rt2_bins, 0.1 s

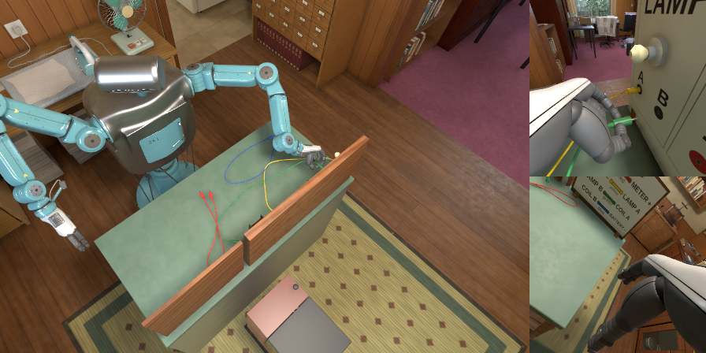R 319 -469 154, 0 0 -100, 100 0 0, 96, tips 15 -12 123, 21 106 124, 4 106 125. L 685 441 108, 66 3 -75, 3 -100 -1, 1, tips 17 -34 106, 19 -56 108, 6 -44 63. Base. Camera 1052 -293 1294, -35 37 -86, 67 74 4

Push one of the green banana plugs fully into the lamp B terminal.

0 128 128 128 128 128 128 0 128 128 128 128 128 128 128 128 128 131 128 127 128 128 127 254 128 128 128 128 128 128 128 128 128 128 128 128
